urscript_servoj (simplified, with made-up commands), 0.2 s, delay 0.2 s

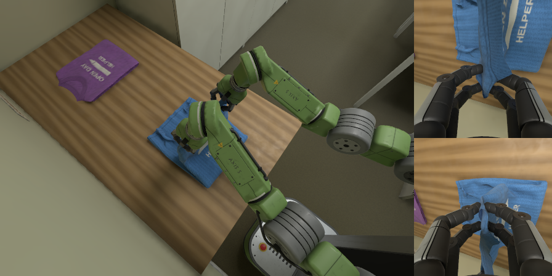R joints -12 21 54 39 139 114 -28, 685 -86 936, 35 1 -94, -94 -3 -35, 0, tips 19 -8 143, 18 8 143, -18 8 144, -18 -8 144. L joints -10 17 58 38 34 -115 49, 678 112 935, 34 1 -94, -94 -3 -34, 0, tips 18 8 144, 18 -6 144, -18 -7 144, -18 9 145. Torso joints 666. Base. Camera 445 286 1576, 26 -32 -91, -76 -65 1
right: servoj([-0.2075, 0.3623, 0.9417, 0.6760, 2.4244, 1.9902, -0.4957])
right: rq_move(255)
right: set_thumb([0.019, -0.008, 0.143])
right: set_index([0.018, 0.008, 0.143])
right: set_middle([-0.018, 0.008, 0.144])
right: set_ring([-0.018, -0.008, 0.144])
left: servoj([-0.1728, 0.3006, 1.0139, 0.6703, 0.5927, -2.0049, 0.8543])
left: rq_move(255)
left: set_thumb([0.018, 0.008, 0.144])
left: set_index([0.018, -0.006, 0.144])
left: set_middle([-0.018, -0.007, 0.144])
left: set_ring([-0.018, 0.009, 0.145])
set_torso([0.666])
set_base([0.000, 0.000, 0.0000])

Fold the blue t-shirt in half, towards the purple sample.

right: servoj([-0.1958, 0.5817, 0.7312, 0.5346, 2.4878, 1.8875, -0.4485])
right: set_thumb([0.019, 0.015, 0.130])
right: set_index([0.018, -0.026, 0.121])
right: set_middle([-0.018, -0.026, 0.120])
right: set_ring([-0.018, 0.027, 0.120])
left: servoj([-0.1555, 0.5089, 0.8209, 0.5280, 0.5609, -1.9064, 0.7984])
left: set_thumb([0.018, -0.016, 0.129])
left: set_index([0.018, 0.028, 0.120])
left: set_middle([-0.018, 0.029, 0.119])
left: set_ring([-0.018, -0.029, 0.119])
